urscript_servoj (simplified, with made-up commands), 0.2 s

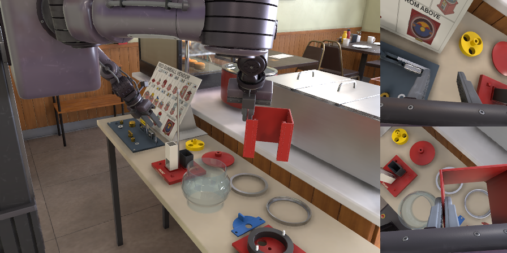R joints 95 66 -102 114 -54 -1 -91, 504 -194 292, 30 35 -89, 75 -66 0, 4. L joints 67 75 -120 115 -2 -33 -60, 435 290 106, 57 -8 -82, 26 -93 27, 46. Torso joints 876. Base. Camera -65 -845 618, 47 79 -39, 86 -50 1
right: servoj([1.6534, 1.1474, -1.7799, 1.9889, -0.9499, -0.0135, -1.5903])
right: rq_move(246)
left: servoj([1.1715, 1.3064, -2.0982, 2.0005, -0.0392, -0.5707, -1.0392])
left: rq_move(149)
set_torso([0.876])
set_base([0.000, 0.000, 0.0000])

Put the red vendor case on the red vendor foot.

right: servoj([1.6785, 1.0505, -1.7234, 2.0884, -1.0216, -0.1301, -1.2989])
right: rq_move(254)
left: servoj([1.1154, 1.3438, -2.1775, 1.9749, 0.2489, -0.5769, -1.4520])
set_base([0.000, 0.000, -0.0003])
